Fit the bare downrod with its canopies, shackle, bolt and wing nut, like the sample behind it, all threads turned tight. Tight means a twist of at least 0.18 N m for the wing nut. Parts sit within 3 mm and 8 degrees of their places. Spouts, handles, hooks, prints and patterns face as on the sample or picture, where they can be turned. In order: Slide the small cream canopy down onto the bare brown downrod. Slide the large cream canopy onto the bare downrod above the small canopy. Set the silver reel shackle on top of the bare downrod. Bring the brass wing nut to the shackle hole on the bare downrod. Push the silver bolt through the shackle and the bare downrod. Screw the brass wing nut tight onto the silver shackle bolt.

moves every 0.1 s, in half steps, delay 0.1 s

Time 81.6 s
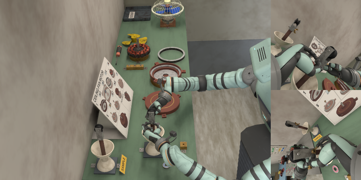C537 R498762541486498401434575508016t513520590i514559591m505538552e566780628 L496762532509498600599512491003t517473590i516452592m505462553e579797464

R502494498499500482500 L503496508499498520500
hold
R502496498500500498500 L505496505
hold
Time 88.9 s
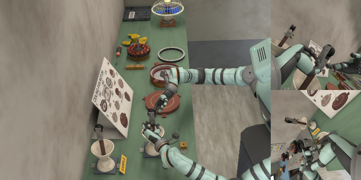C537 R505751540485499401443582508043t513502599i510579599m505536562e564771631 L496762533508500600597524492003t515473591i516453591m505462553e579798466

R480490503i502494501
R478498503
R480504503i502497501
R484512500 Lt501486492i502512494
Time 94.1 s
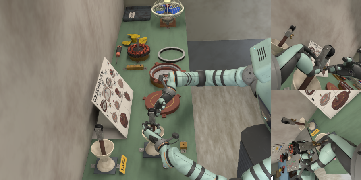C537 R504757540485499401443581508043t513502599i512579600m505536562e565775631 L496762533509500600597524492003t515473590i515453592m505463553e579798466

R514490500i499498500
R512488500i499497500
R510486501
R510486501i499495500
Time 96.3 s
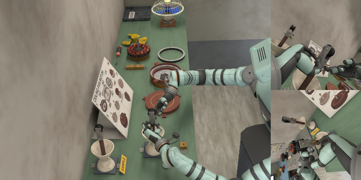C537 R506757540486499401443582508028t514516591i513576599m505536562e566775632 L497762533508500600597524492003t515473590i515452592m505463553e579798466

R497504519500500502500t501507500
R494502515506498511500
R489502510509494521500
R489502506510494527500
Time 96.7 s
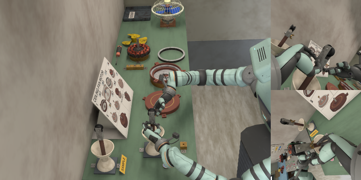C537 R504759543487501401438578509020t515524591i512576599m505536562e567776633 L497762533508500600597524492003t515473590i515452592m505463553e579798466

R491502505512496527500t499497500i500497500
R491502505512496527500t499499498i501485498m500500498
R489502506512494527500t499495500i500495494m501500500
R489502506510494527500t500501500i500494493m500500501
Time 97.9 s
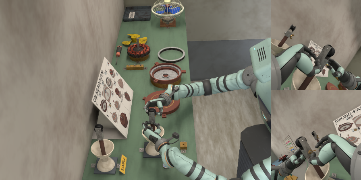C537 R499762544493513401405470503009t514524591i515554592m505536562e575789634 L497762533508500600597524492003t515473590i515452592m505463553e579798466

R499498504504498540500t501512494i502488494m500500498e509558448
R502496502502496542500t500500499i500499500m500501500
R504494501502494542500t501505498i501495498m500500499
R504494499503496534500t500496503i499506503m500500501
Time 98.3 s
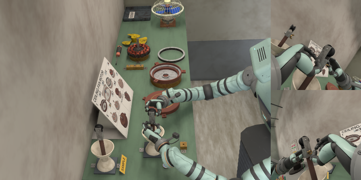C537 R498762544492512401418442499000t515530588i516548589m505537561e577802621 L497762533508500600597524492003t515473590i515452592m505463553e579798466

R504496499
hold
L505496507
hold
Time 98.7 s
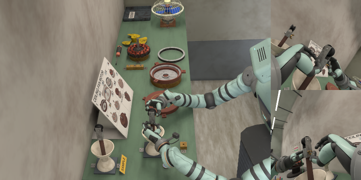C537 R498761544492512401425434498004t515527590i515552591m505536562e578804617 L497762533508500600597524492003t515473590i515452592m505463553e579798466

R502496502502502500500t500499500
R502498502509504495500
R502498502517508490500
R502498502520510487500
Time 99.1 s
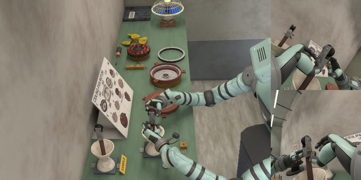C537 R498762544489520402422437496005t515526590i515553591m505536562e577799624 L497762533508500600597524492003t515473590i515452592m505463553e579798466

R502498500517508490500
R503498490
R501496482
R501496476
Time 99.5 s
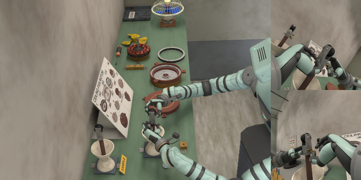C537 R498763542487527405419441494006t515526590i515553591m505536562e574792629 L497762533508500600597524492003t515473590i515452592m505463553e579798466

R503494479499502490500e489506477
R505496489495508466500e497524466
R504496497493516449500e500530458
R502496502491520437500
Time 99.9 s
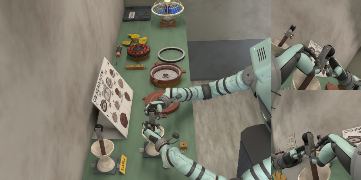C537 R498763539488527405408460501006t515526590i515553591m505536562e573796623 L497762533508500600597524492003t515473590i515452592m505463553e579798466

R503496504489522425500
R502496502488524415500
R502496502488526413500
R500496502491524422500i500499500
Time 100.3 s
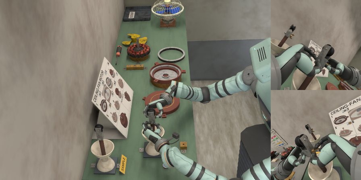C537 R498763539487527404404521519007t513525590i515553592m505536562e568792618 L497762533508500600597523492003t515473590i515452592m505463553e579798466

R500494502494518442500t503502500
R500494502497510464500i499499500
R500496502498504484500t505503500
Rt506503500
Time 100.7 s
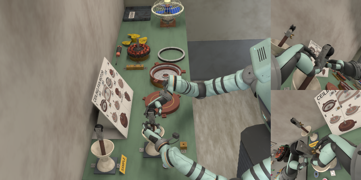C537 R497762539487527405416548525007t510525591i515553592m505536562e563785618 L497762533508500600597523492003t515473590i515452592m505463553e579798466

Rt508503500
Rt508504499
R500496502498504486500t509504499
R500496500494512456500t509505499 Li502512493
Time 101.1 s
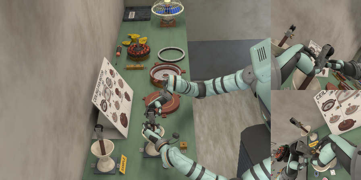C537 R497762539487527405418552526007t512525591i515553592m505536562e563785618 L497762533508500600597523492003t515473590i515452592m505463553e579798466

R500496500491518433500
R500498500489520425500t510505498
R500498500492520430500t510506498i500499499 L505494507500500502500
R500498500494514446500e480440501
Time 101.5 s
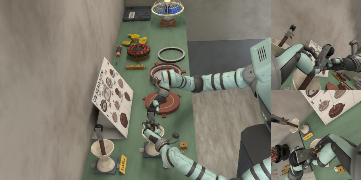C537 R498762539487527405458586530007t512525590i515553592m505536562e557772617 L497762533508500600597523492003t516473590i518452592m505463553e580798466

R498498502495510466500t511506498e488440516
R498498502497506482500t506503499i500497499
Rt505506498i501494497m500500498
Rt504509496i501491495m500500497
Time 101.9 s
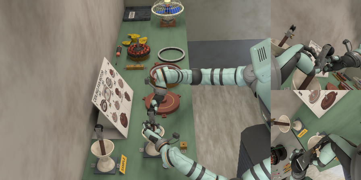C537 R498762539487527405473591530007t511525590i515553592m505536562e556764620 L497762533508500600597524492003t516473590i518452592m505463553e579798466

hold
R502500498498502486500t505509497i501493497m500500497e497458510
R504500497494510458500t505507497e495394523
R502498502491518439500t506506498i501495498m500500497e495370509
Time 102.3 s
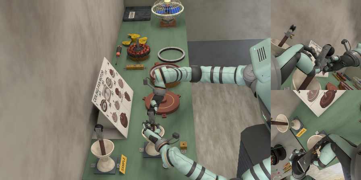C537 R498763539488527405487595529004t508526589i516550590m505537558e556753623 L496762533508500600597524492003t516473590i518452592m505463553e579798466

R501498504491520433500t507506499i500497499e496388484
R501496504491518439500t508505499m500500497e494414469
R499496504493516450500t508503500i499500500e493442465
R501496504495512466500m500501498e494468473
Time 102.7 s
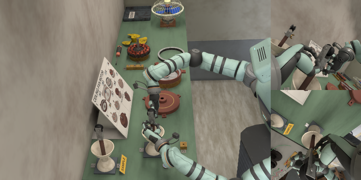C537 R498763539487527405532592522003t505527589i516549590m505537555e556734620 L496762533508500600597524492003t515472590i518452592m505463553e580798466

R501496504498506484500t510502500i499501500m500501500
Rt510501500m500500502
Ri499501501m500500503
Rm500499503
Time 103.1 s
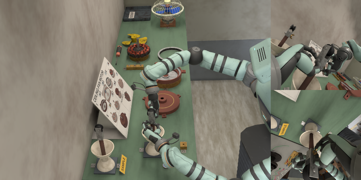C537 R497763539487527405538590520003t505527589i516550590m505537556e556732619 L496762533508500600597524492003t515472590i518452592m505463553e579798466

R501496504500498502500t510500501i499502501m500500503
R500498502502496514500m500500503
R502498502503494524500
R504498501502492530500
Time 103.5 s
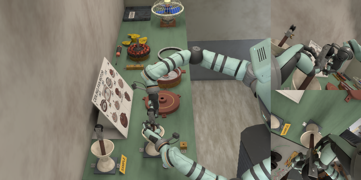C537 R497762539487528405528593523004t507527590i516550591m505537559e556731620 L497762533508500600597524492003t515473590i518452592m505463553e580798466

R505498503502490532500m500500501
R503498506505490534500 Lt501487493i500514492
R503498510505490534500m500500501
R502498516505490534500
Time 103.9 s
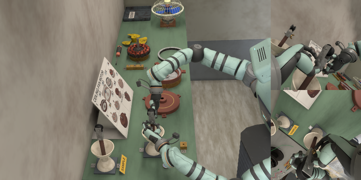C537 R498762539487527405501596527005t510526591i515551591m505537560e559731625 L497762533508500600597524492003t515472590i517452592m505463553e579798466

R503498524505490534500
R504498528505490534500
R503498524502492528500t502501499i500501500m500500502
R502496514500496514500t502501499
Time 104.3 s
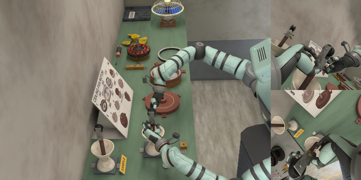C537 R498763544487527405476593530005t514526591i515552592m505537561e562732632 L497762533508500600597524492003t514472590i517452592m505463553e579798466

hold
hold
Lt503487493
L504496501
hold
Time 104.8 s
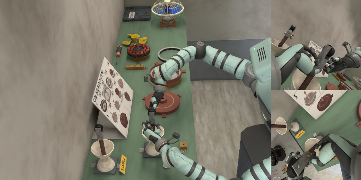C537 R498763545487527405475592529006t515526590i515553592m505537563e563732632 L497762533508500600597524492003t514473590i517452592m505463553e580798466

hold
hold
hold
R504498499496502515500 L503494506
R506500499493504533500
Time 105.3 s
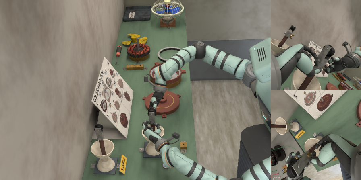C537 R498763545486526405474592529006t515526590i515553592m505537563e563733633 L497762533508500600597524492003t514473590i517452592m505463553e579798466

R506498501501494563500 L505494507
R504498501512484587500
R504496499518480596500
R506496499518478598500e509572523 Lt504486493i501513493
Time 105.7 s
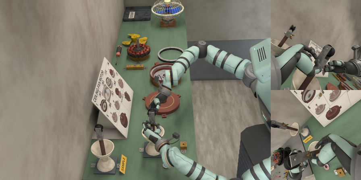C537 R498763544481521404430565528006t515526590i515553592m505537563e567737640 L497762533508500600597524492003t514473590i517452592m505463553e579798466

R506496499518476600500e509622519
R502496502516478601500e513648508
R499498506516480601500
R499496506516480601500
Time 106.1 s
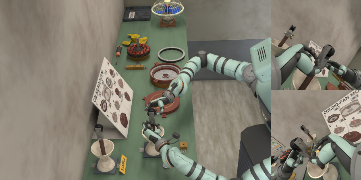C537 R499762543483521404401495516006t515526590i515553592m505537563e571763643 L497762533508500600597524492003t514473590i516452592m505463553e580798466

R501498504516480601500
R499500504516482601500
R499502504516482599500
R499502504518480598500
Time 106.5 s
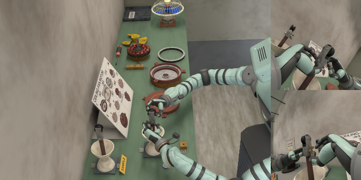C537 R499762544482521404432427496006t515526590i515553592m505537563e574788633 L497762533508500600597524492003t514473590i516452592m505463553e580798466

R499502504518480598500
R502498502516478599500
R504498499518478598500
R504496501517478595500
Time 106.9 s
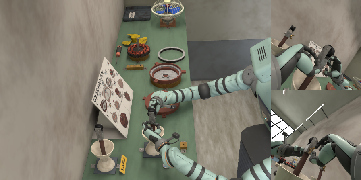C537 R498763544481521404501402478006t515526590i515553592m505537563e567789620 L497762533508500600597524492003t515473590i516452592m505463553e580798466

R503492504512482573500
R502490502508490545500
R503492492505496522500
R502494484
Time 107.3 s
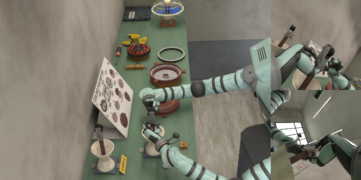C537 R498762544481521404548416473006t515526590i515553592m505537563e560781615 L497762533508500600597524492003t515473590i516452592m505463553e580798466

R503496479
R503496479499500494500
R502496488493506467500
R504496497487514435500
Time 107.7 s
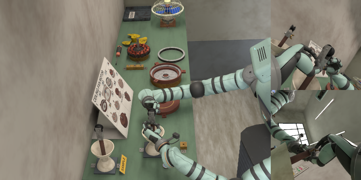C537 R497762539482521404544414473006t515526590i515553592m505537562e561783614 L497762533508500600597524492003t515473590i516452592m505463553e580798466

R504498501485518421500t499500500 Lt505486493i502512493
R504496501485518419500
R504496501483518420500t501501500
R502496502483518422500t504502500
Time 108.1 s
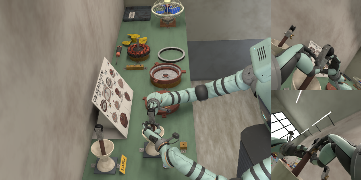C537 R498762539482522404486403481007t510525591i516552591m505537563e569792621 L497762533508500600597524492003t516473590i515452592m505463553e580798466

R500498502487514437500t508502500
R498500502490510457500t509503500
R499500504494506475500t511503499i498501501
R499498504499504490500t512504499
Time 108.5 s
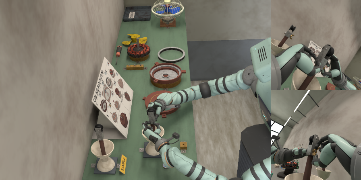C537 R498762539482520404448415491007t506525591i516552591m505537563e572791627 L497762533508500600597524492003t517472590i515452592m505463553e580798466

Rt513504499
Rt515505499
R498500502499502496500t515505498i497501501
R498500502499502492500t517506498
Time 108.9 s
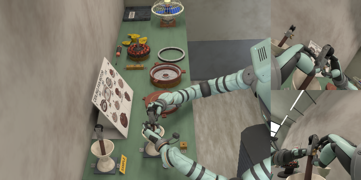C537 R498762539482521404447416492007t507525591i516552591m505537563e572791627 L497762533508500600597524492003t517472590i515452592m505463553e580798466

R498498502498504484500t518506497i497502501
R496498503496506474500t518507497
R498498502494508469500t518507496i497502501
R499498504495506477500t517508496
